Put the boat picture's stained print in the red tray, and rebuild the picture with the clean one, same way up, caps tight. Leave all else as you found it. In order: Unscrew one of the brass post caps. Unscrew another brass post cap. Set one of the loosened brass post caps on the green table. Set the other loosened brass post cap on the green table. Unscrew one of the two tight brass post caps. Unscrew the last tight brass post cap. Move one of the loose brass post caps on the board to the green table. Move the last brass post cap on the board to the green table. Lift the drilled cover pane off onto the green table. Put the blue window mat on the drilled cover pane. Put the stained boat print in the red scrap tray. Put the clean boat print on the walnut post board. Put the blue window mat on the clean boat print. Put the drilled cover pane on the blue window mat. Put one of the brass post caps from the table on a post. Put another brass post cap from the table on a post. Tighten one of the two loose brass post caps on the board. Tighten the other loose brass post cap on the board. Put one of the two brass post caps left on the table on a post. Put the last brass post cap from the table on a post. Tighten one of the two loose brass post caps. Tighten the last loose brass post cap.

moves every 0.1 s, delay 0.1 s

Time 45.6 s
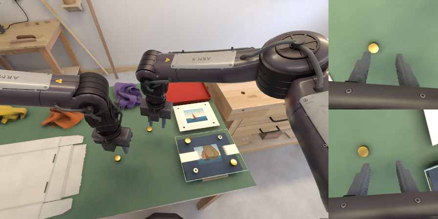C550 R500631341500600500594500467040e566536309 L464631315500600500596500473040e402531296 E502550

R553495475500555500500e552491488 L531496507500547500500
R552495475499555500500e551494484 L531496506500547500500
R551496475499555500500e546493481 L532496506500547500500
R548497475499554500500e543498479 L535496506500547500500
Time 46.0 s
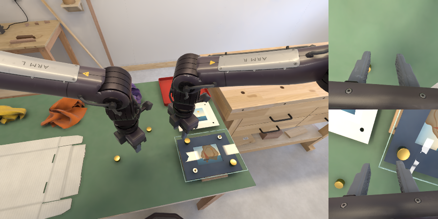C550 R520629332500600500548500412040e583533305 L475630318499600500563500422040e412528301 E502550

R543498475500554499500e541503478 L539498507500547500500
R540499475500555499500e535500477 L543499507500547500500
R538500476500555500500e531498475 L545499506500546499500
R536500477500555500500e532504473 L546500506500546499500
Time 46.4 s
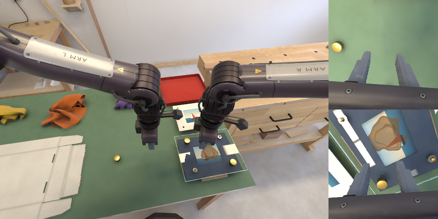C550 R539629321500600500468500405040e602532294 L492629322499600500496500400040e429524307 E502550

R535500476499555500500e531509471 L546500506500547500500
R534499476499553500500 L545500506500546500500
R532499478500550500500 L542500505500543499500
R525500482500541499500 L533500504500534499500
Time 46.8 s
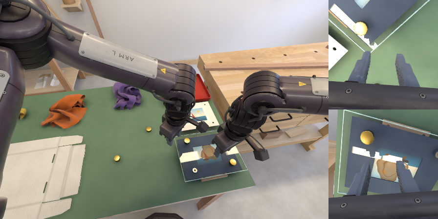C550 R555629311500600500409500459040e616535281 L512629325499600500433499426040e450522308 E502550

R515500488500527499500 L521499503500523500500
R506499493500514500500 L510499502500513500500
R502499497 L502499500
hold
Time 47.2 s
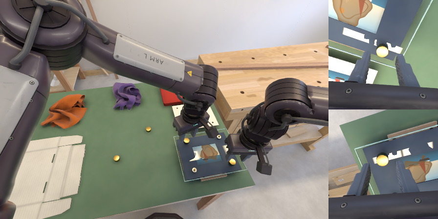C550 R562629306500600500400500502040e623539272 L523629327499600500410499457040e461521306 E502550

L499499499
hold
R499501499 L499501499500502499500
R499503499 L499504499500505499500
